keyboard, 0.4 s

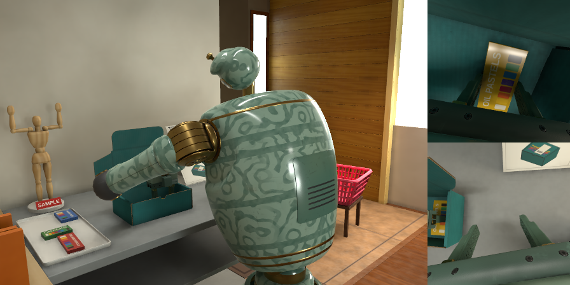R -19 329 1418, -34 91 26, 60 0 80, 75. L -201 469 1280, 1 100 1, 79 -1 62, 57. Base. Camera 1209, 0 18 98, 100 2 0

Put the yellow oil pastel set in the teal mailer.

L> d1 f1 z15
